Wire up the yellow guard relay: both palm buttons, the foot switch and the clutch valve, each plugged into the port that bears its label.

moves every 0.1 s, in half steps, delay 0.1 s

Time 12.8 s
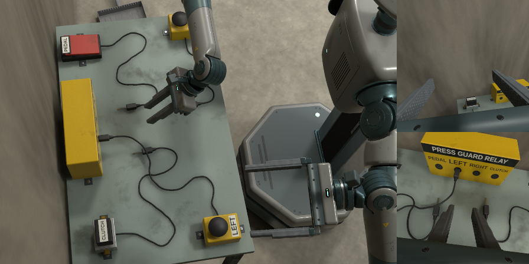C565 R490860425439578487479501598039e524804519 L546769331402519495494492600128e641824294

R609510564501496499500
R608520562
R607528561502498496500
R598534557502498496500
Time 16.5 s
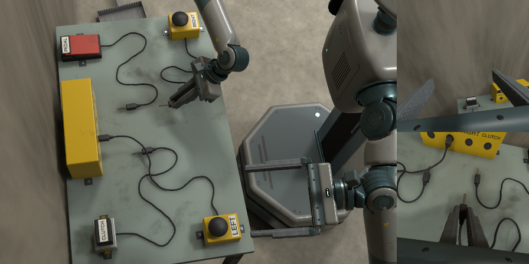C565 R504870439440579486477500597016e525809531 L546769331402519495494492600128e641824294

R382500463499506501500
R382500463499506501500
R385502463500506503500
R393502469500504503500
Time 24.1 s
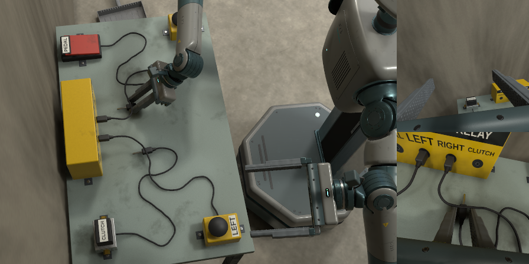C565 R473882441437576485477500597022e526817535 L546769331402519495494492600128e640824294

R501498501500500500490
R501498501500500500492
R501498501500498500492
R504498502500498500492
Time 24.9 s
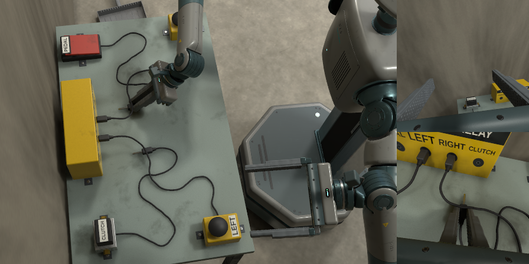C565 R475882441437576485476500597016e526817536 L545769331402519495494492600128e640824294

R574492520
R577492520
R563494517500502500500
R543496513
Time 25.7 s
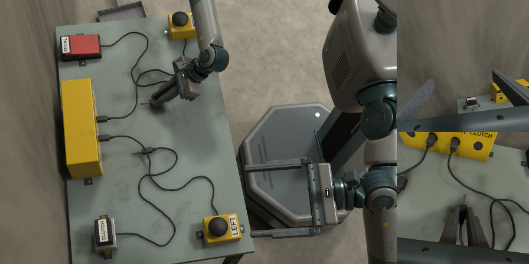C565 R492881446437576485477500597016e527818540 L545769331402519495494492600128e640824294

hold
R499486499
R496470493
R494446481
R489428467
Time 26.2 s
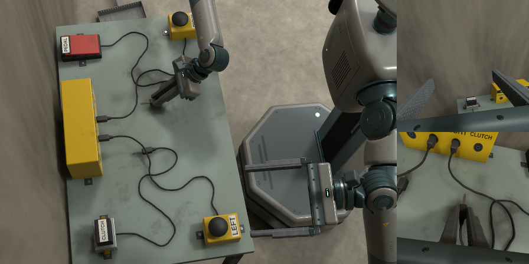C565 R491878445437576485477500597016e526815538 L545769331402519495494492600128e640824294

R481426442
R475440418500502500500
R472462396499504501500
R470480385500506503500
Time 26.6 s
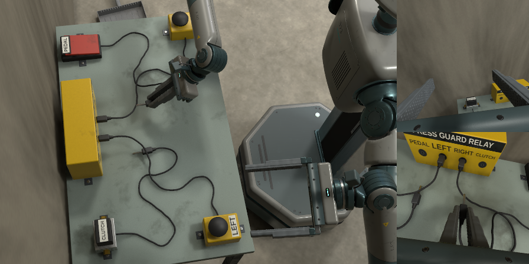C565 R488868436437577485477500597016e525809530 L546769331402519495494493600128e640824294

R469492378500506503500
R468496376498506504500
R468498379497506503500
R465502384497506503500
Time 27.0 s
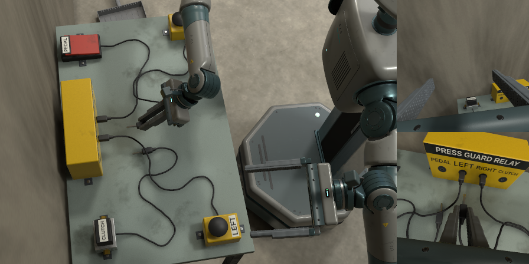C565 R481866412436576489482499598016e525809502 L545769331402519495494492600128e640824294

R458512407
R450524435
R454530463
R463526485
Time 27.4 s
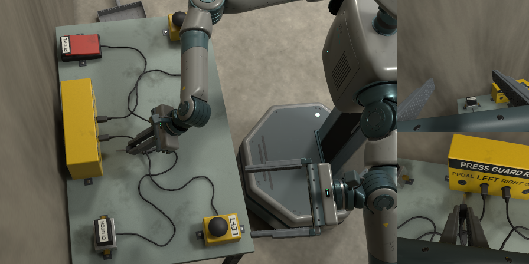C565 R474868397436576490484500599016e529812487 L546769331402519495494492600128e641824294

R479516497
R491506502500500503500
hold
R501498501
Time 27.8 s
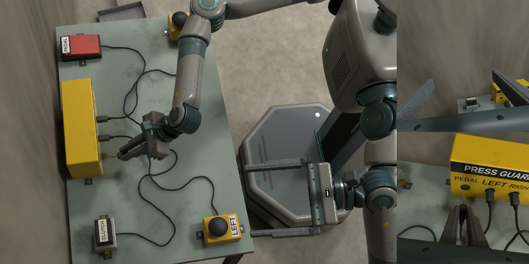C565 R470871395435575489484500599016e529813486 L545769331402519495494493600128e641824294

hold
hold
R493498501499500499500
R484498500499500496500
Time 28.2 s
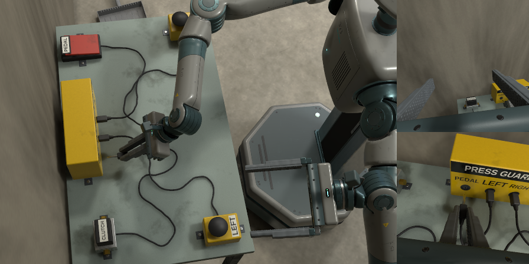C565 R470871395435575490484500599016e529813486 L546769331402519495494492600128e641824294

R477498499
R475498498
R473498497
R469498495
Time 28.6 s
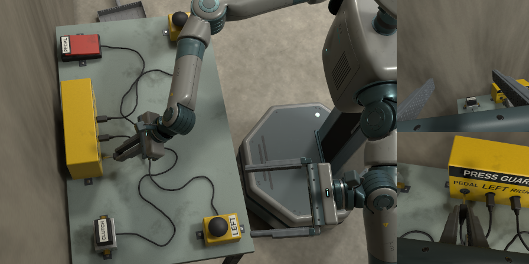C565 R465872395436576490484500599016e530814484 L546769331402519495494492600128e641824294

R466498495
R462498496
R462498496
R465498496
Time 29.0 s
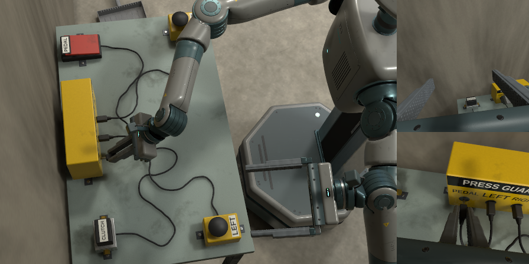C565 R461872394437577490484500599016e531814481 L546769331402519495494493600128e641824294

R469500498
R477500499
hold
hold
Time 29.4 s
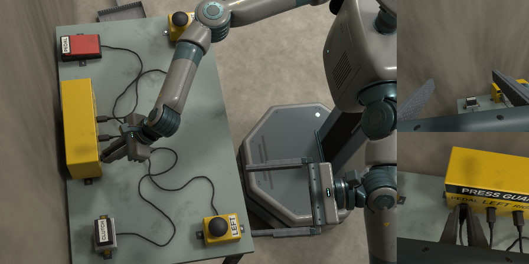C565 R457872393437577490484500599016e532814479 L546769331402519495494492600128e641824294

hold
R497498503
R504498504e497494508
R505498503
R505498503
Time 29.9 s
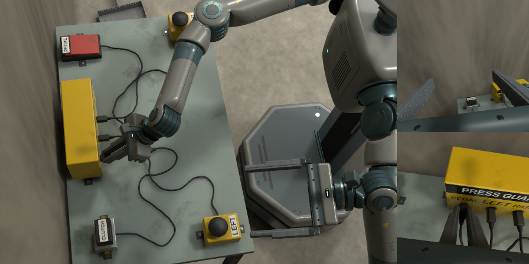C565 R457872393436577489484500599016e532814479 L545769331402519495494492600128e641824294

hold
hold
hold
R503498503500500500518
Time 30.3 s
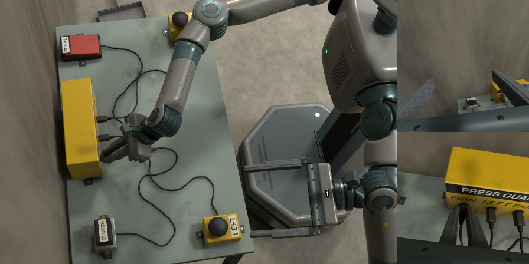C565 R457872393436576489484501599016e531813480 L545769331402519495494492600128e641824294

R503496503500500500520
R508486503
R518474505500500500503
R540454510
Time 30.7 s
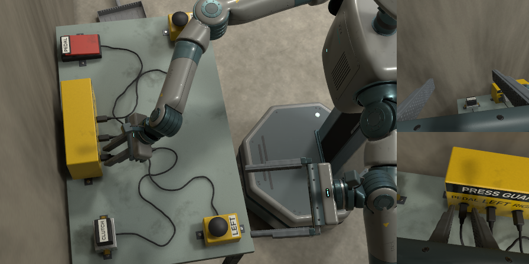C565 R458871393436576489484501599039e531813480 L546769331402519495494492600128e641824294

R564440518500498500500
R590444530500494500500
R609462539501492499500
R620490546501490499500
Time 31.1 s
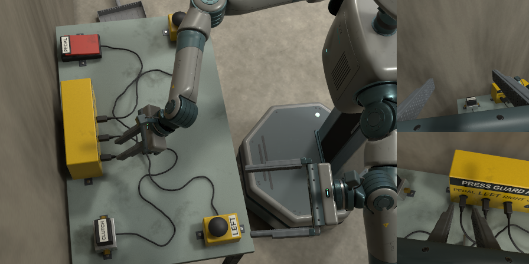C565 R472861397436576487481501598039e528807490 L546769331402519495494492600128e641824294

R623512546501490499500
R615536545500492497500
R601550539500492497500
R575550530
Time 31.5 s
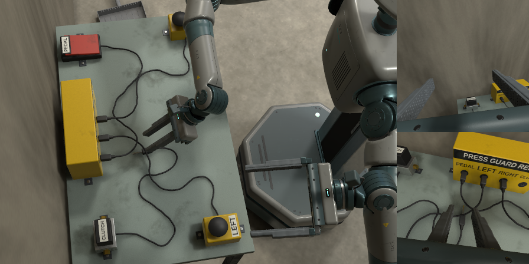C565 R492866404437576484475501597039e526809500 L546769331402519495494492600128e641824294

R548542521
R526524512
R511512506501500499500
hold
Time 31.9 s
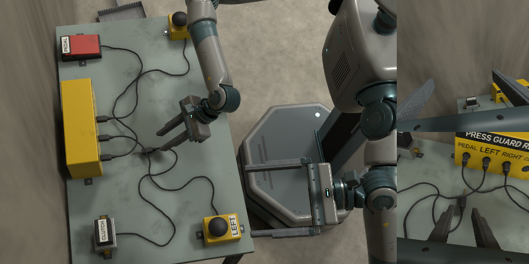C565 R498871407438576483474500597039e525812502 L545769331402519495494492600128e641824294

hold
hold
R499508501
R492522499500500500494
R482542497500498500500
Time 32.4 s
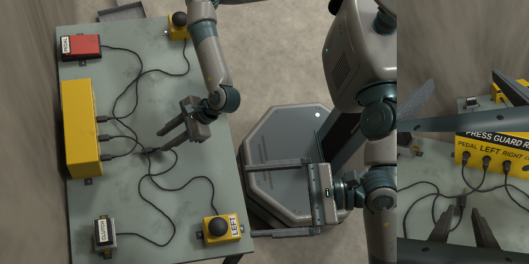C565 R498872407438577483474500597039e525812502 L546769331402519495494492600128e641824294

R473554494
R465546494
R462530491
R464512492
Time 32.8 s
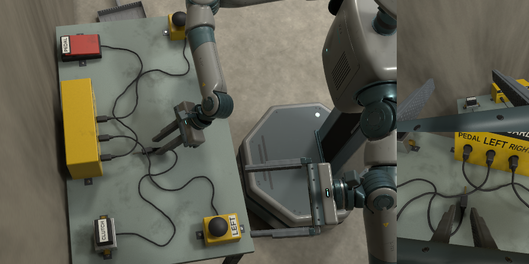C565 R494880406438577483474500596033e526818501 L545769331402519495494492600128e641824294

R473504494
R485500498
hold
hold
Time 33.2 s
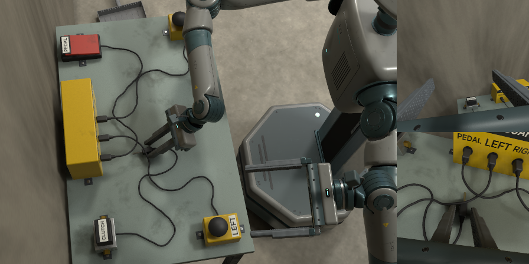C565 R488882404438577483473500596033e526819500 L546769331402519495494492600128e641824294

R501498501500500500467
hold
hold
hold
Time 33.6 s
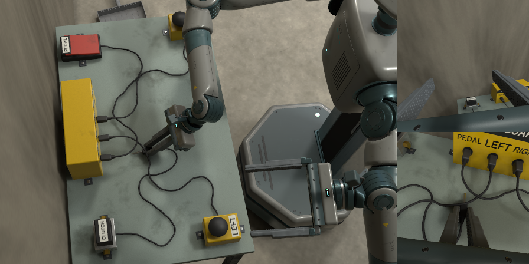C565 R488882404438577483473500596016e526819500 L546769331402519495494492600128e641824294

R504496502
R515496505
R528492510
R547488517
R558482521e496484511
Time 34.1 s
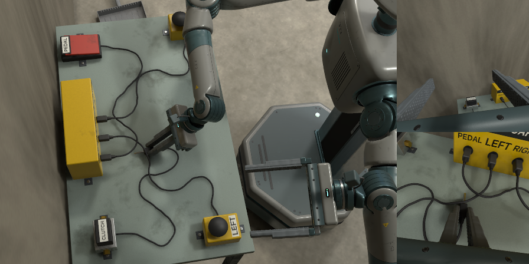C565 R491882405438577483473500596016e526818501 L545769331402519495494492600128e641824294

R550464523e497474508
R525444526
R493426538500502500500
R471424552
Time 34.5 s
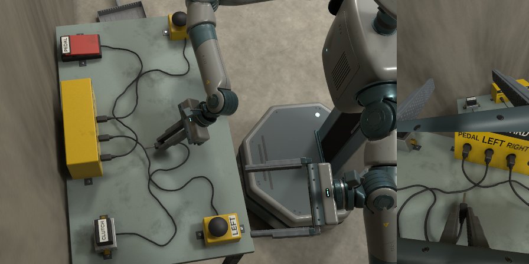C565 R498876408438576483473500596016e525814503 L546769331402519495494492600128e641824294

R447440573500504500500
R432464589500508500500
R421484601500508500500
R417494605500510500500
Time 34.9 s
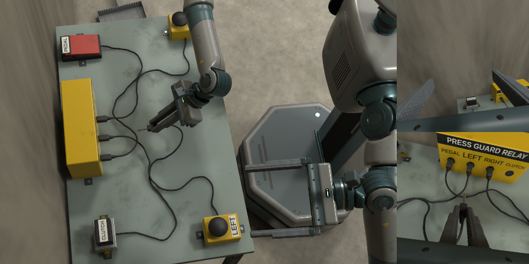C565 R490866419438577484475500597016e524808514 L546769331402519495494492600128e640824294

R415498607500510500500
R417500600500508500500
R420512579500506500500
R424526553
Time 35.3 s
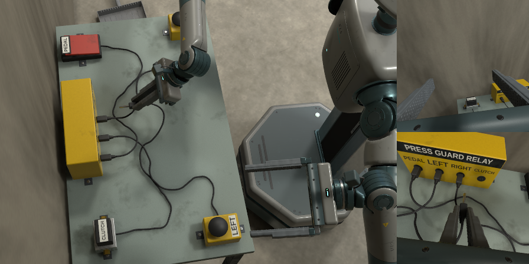C565 R475866437437577488481500598016e525807530 L545769331402519495494492600128e640824294

R439532525
R457526509500502503500
R479514500
R493504501
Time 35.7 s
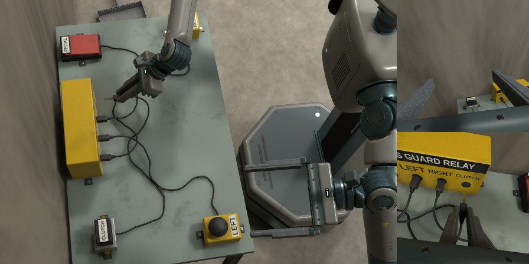C565 R463871443437577489482500598016e525811533 L545769331402519495494492600128e640824294

hold
hold
hold
R492498499
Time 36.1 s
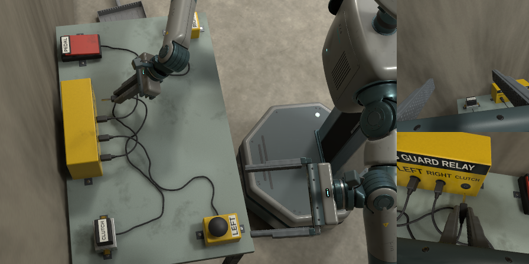C565 R462872443436576489483500599016e525811533 L546769331402519495494492600128e640824294

R483500499
R476500497
R473498497
R472498495
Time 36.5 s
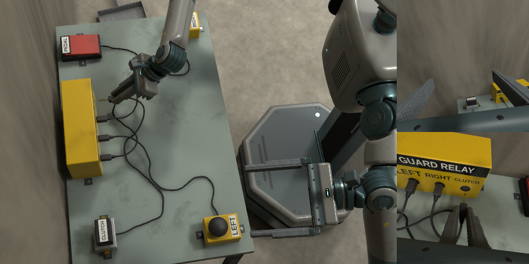C565 R460872442437577489483500599016e525811532 L546769331402519495494492600128e640824294

R470496497
R466498495
R463498495
R461498495
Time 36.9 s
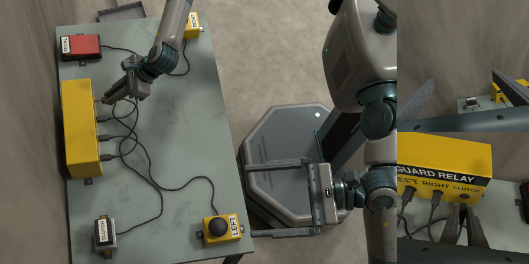C565 R454872441437577489483500599016e524812528 L546769331402519495494492600128e640824294

R463498495
R466500498
R477500499
hold
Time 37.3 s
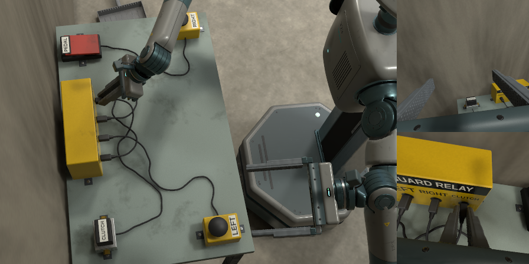C565 R450872440438578490483500599016e524812526 L546769331402519495494492600128e640824294

hold
hold
R496498501
R503498503
R505498503
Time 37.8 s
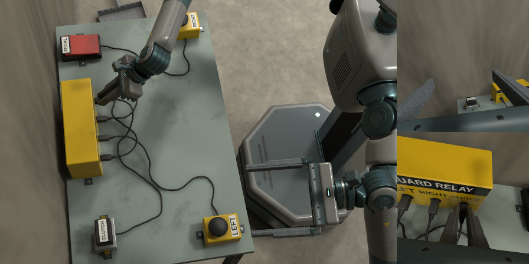C565 R450872440438577490483500599016e524812526 L546769331402519495494492600128e640824294

hold
hold
hold
hold
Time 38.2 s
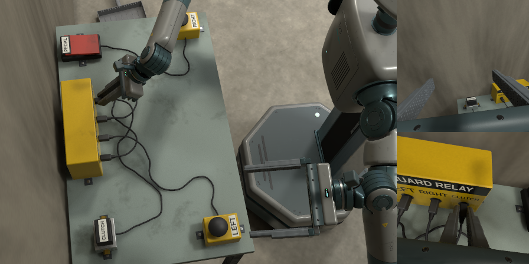C565 R450872440437577489483500599016e524812527 L545769331402519495494492600128e640824294

R501498501500500500518
R501496501500500500520
R507488502
R517476504500500500504
